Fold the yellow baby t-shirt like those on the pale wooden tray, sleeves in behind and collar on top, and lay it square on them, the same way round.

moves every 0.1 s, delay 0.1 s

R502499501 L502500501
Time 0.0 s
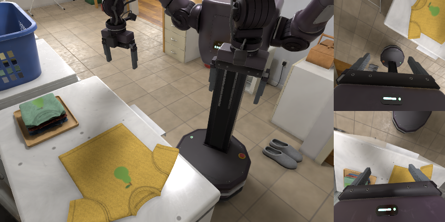C541 R457610445500600500588500453110e466535519 L544593373500600500412500547110e612526407

R501497501 L502497501
R501492500e500492497 L502492500e497493499
R502484500e499484497 L501485500e498485499
R502478501e500478497 L501479501e497480499
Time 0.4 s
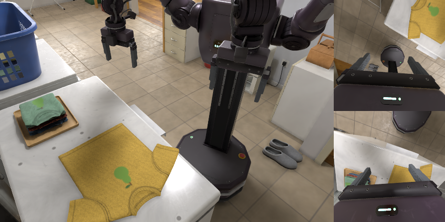C541 R456608445500600500588500453110e466534519 L544591372500600500412500547110e612525407

R502474501e502476497 L502474501e496478501
R501472501e502476497 L502473501e496478502
R501476501e501478497 L502477501e497480500
R502480500e500479497 L502480501e497481499
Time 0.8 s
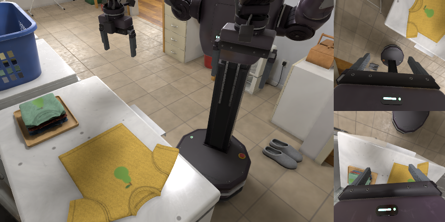C541 R457597445500600500588500453110e466524519 L544580373500600500411500547110e611515408

R502480500e500479497 L501479500e497481500
R502480500e500480497 L501480500e497481499
R501480501e499480497 L502481501e498481499
R502479501e500479497 L502480501e498481499
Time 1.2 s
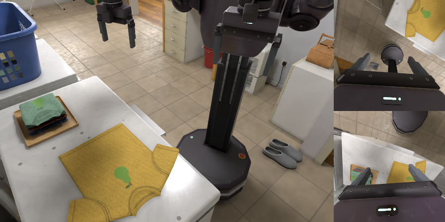C541 R457588445500600500588500453110e466515519 L544571372500600500412500547110e611506408

R502479501e500479497 L502479501e498481499
R502483501e498481497 L502484501e499482497
R501491501e497487497 L502492501e499488496
hold
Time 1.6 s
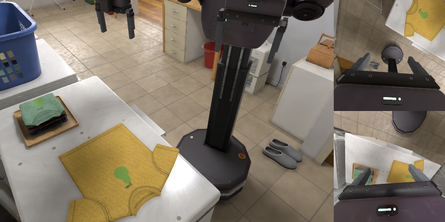C541 R457580445500600500588500453110e466506519 L544563373500600500412500547110e612497408

hold
hold
hold
hold
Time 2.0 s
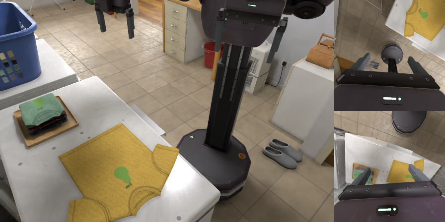C541 R456581445500600500588500453110e466505519 L544564372500600500412500547110e612496407

B502499499
B510495496
R501499500 B520489491
B529483487
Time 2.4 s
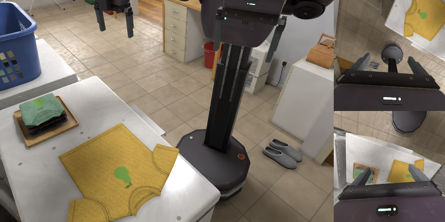C541 R455580445500600500588500452110e464505519 L542563372500600500412500547110e610496406

B536479483
L496500500 B541476481
B543475480
B541476481
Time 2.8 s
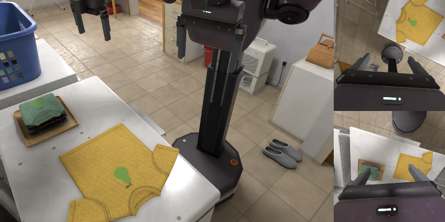C541 R435581440500600500585500448110e451505515 L518564363500600500415500552110e590496395

B537479483
B531482486
B522487490
B512493495
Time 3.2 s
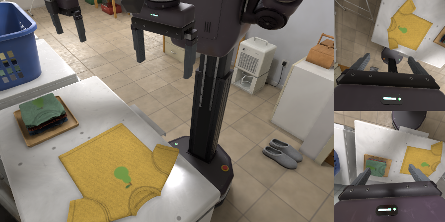C541 R417580439500600500583500444110e436505513 L496563357500600500417500556110e570496385

hold
hold
hold
hold
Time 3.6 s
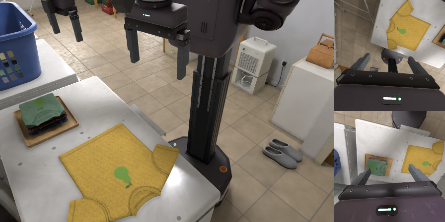C541 R416580439500600500582500443110e433505512 L495563357500600500417500556110e566496383

hold
hold
hold
R503498501
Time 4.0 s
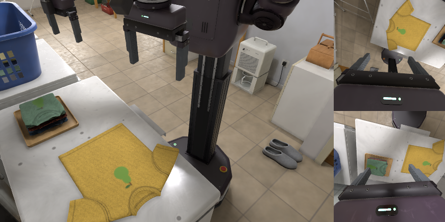C541 R415581438500600500582500443110e433505511 L494564356501600500417500556110e565496383

hold
hold
hold
R499501501
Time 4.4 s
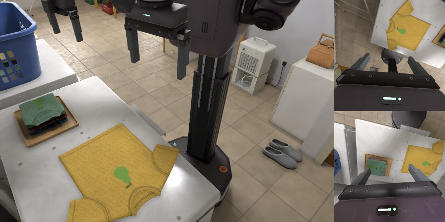C541 R416580438500600500582500443110e433505511 L494563357500600500417500556110e565496383

R498501504500501500500
R497502507499502500500
R496503510499502499500e500502505
R495504512499503499500e501502506
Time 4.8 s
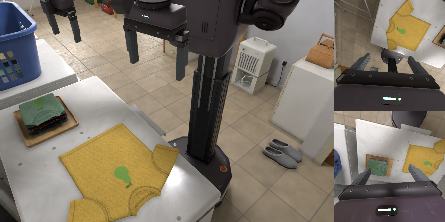C541 R414581440501600499581499442110e432506513 L494563356500600500417500556110e565496383

R493506514499504499500e500504508
R492508516499504498500e499507510
R492510517499504498500e499508512
R493513519498504497500e499510514
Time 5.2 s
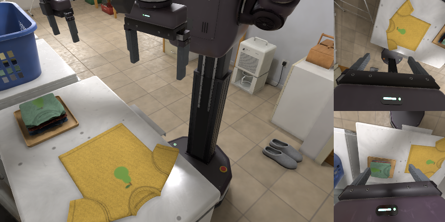C541 R410585447504600498578496437110e433508518 L494563356500600500417500556110e565496383

R495515520498504497500e498513516
R497518519497504496500e498516517
R498520517496504495500e498518517
R500522515496503495500
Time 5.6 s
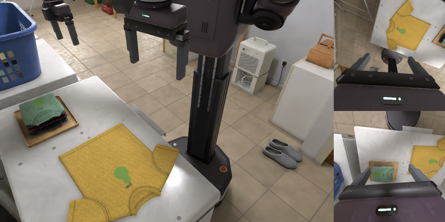C541 R407592455509599493573488433110e432515527 L494563357500600500417500556110e565496383

R504525511495501494500
R508526504493499493500
R512526497492498493500e492534512
R515526491491496493500e490539508
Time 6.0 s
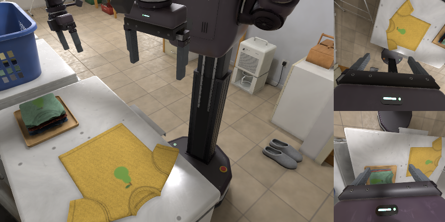C541 R408604458519597483571474434110e431526534 L494563357500600500417500556110e565496383

R518525484490493493500e489539503
R522523478490491493500e487540496
R525521472490490494500e486539491
R528519468491488495500e485536484
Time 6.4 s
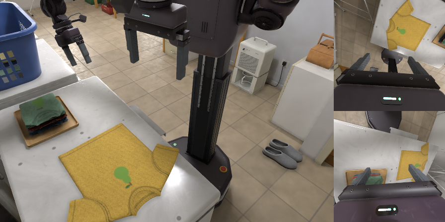C541 R418616448534590471574456450110e425546536 L494563357500600500417500556110e565496383

R531516466491486497500
R534513465492484498500e484531476
R535510464492483499500e484526470
R535507465493482500500e484518465
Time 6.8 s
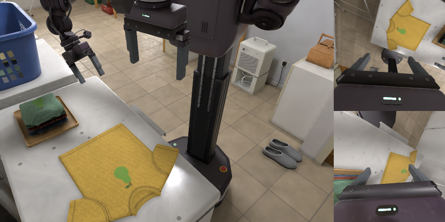C541 R430622434544585470581448472110e421556529 L494563356500600500417500556110e566496383

R535506468494481502500e485512462
R534504471494481504500e487506462
R532504475495481505500e489499462
R529503479496480507500e491494461
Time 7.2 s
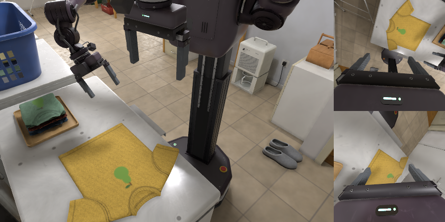C541 R445625420549584476587450501110e415561513 L494563356500600500417500556110e566496383

R524502482497481509500e493490461
R519503485498482510500e495488461
R514503488499483511500e496483462
R510503492499484511500e499479467
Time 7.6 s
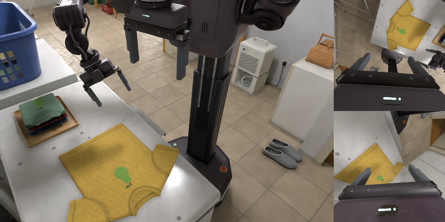C541 R454627412541590487588465531110e411555493 L494563356500600500417500556110e566496383

R505502494500485512500e502478470 Le496502500
R500502496500486513500e503476473
R496501498501487512500e505477475
R493499498501489512500e506475478
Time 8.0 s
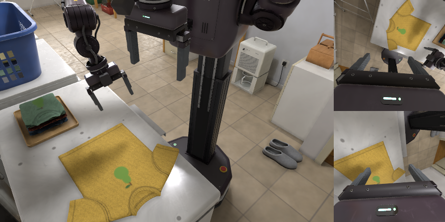C541 R455628410528596494585479548110e412548484 L494563356500600500417500556110e565496383

R491500499501491512500e507479480
R489499499501492511500e507480484
R489498499501493509500e507481486
R489497500501494508500e507483489
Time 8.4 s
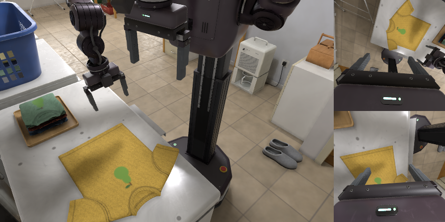C541 R449628409510599499579493560110e415536475 L494563356500600500417500556110e566496383

R490497501501495508500e506486491
R492497501501497506500e505489493
R494498501500498504500e504492495
R497498500500498503500
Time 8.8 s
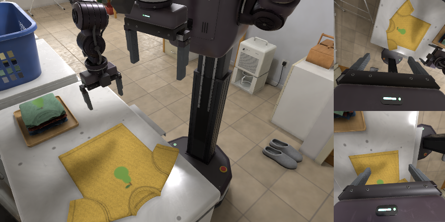C541 R445627409502600500576499565110e418531473 L494563356500600500417500556110e566496383

hold
R501499501
hold
hold
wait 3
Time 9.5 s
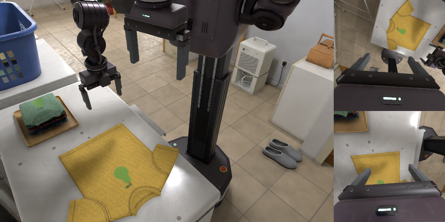C541 R444627409500600500576500565110e418530472 L494563356500600500417500556110e566496383

R502499501
hold
hold
R501499501500500500494 L501500501500501500494
L501502501500505500500e497498503
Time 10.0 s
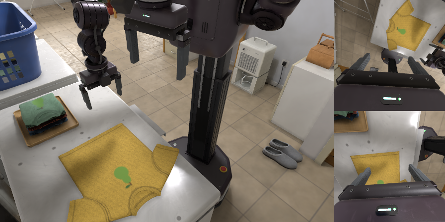C541 R445627409500600500576500565110e418530473 L494563356500600500418500557110e565496383

R501500501500500501489 L501504500500508500489e498496506
R501502501 L501506500500511501500e499496507
R501504501500500500483 L502510500500513501493e500497505
R501505500 L502514501500513500500
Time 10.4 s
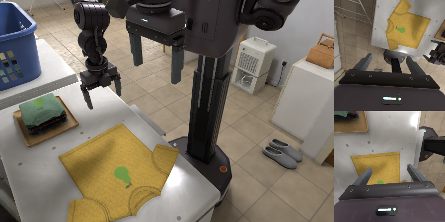C541 R445628409500600500576500565093e418531472 L494567356500600500428500569093e566494386

R501506500500500500495 L501516500500514500494
R501507501 L501520500500515500500
R501508501500500500494 L501523499500515500495
R501508500 L501525500500516500500
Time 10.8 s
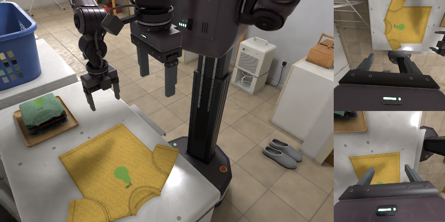C541 R445631409500600500576500565082e418532472 L494574356501600500443500582082e567495384

R501509500499500501495 L501527500500517501494
R501511501 L501530500500518501500e498516482
R501511501500500500494 L502531500500518500495e496518481
R500512500 L501533500500518500500e495517484
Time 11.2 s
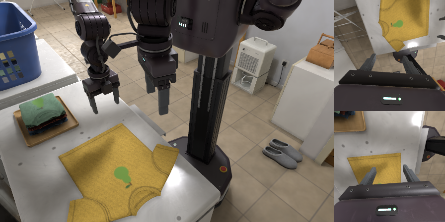C541 R445635409499600500576501565071e417534470 L494587356500600500466500594071e567500378

R500512501500500500495 L501534499500518500494e495519484
R501512501 L501535500499518500500e494522483
R501513501500500500494 L501536500499518501495e494523483
R501513501 L501537500500518501500e492521487
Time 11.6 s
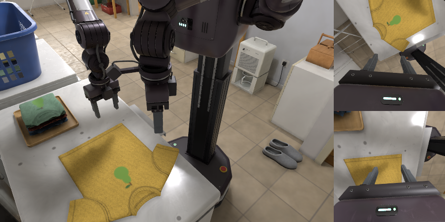C541 R444642409500600500576500565060e417537468 L494604355500600500497500600060e565510369

R501513501500501500494 L501537500500519500494e491521488
R501514501 L501537500500519500500e490523488
R500513501499500500496 L500536499500518500496e491526488
R501513501 L501537499500517500500e492527489
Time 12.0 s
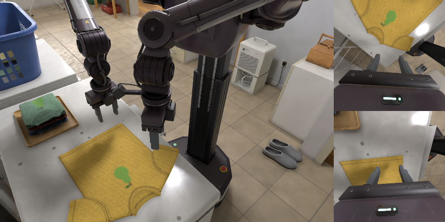C541 R444648409500600500576500565050e417540467 L493621354501600500526500597050e562520364

R501513501 L501536500500517501500e492528489
R501513501 L500535500500517501500e492527491
R501512501 L501535500499516501500e492528492
R501512500 L501533500499515500500e490525495
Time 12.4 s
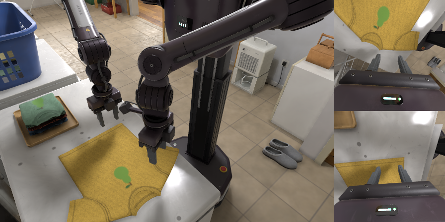C541 R444654409500600500576500565050e417544465 L493637354500600500549500587050e559532360

R500511500 L501531500500515500500e491524496
R500510501 L500530500500514500500e493525496
R501510501e500510497 L500528500500513501500
R501509501e500513497 L501525500500512501500e493520499
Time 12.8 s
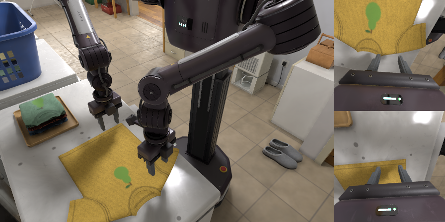C541 R444659409500600500576500565050e417546464 L493650354500600500565499576050e557539358

R501508501e500512498 L501523500499511500500e494521499
R501507501e500509498 L501520501499508500500e494518500
R501506501 L501518501500504500500
R500504500 L501515500
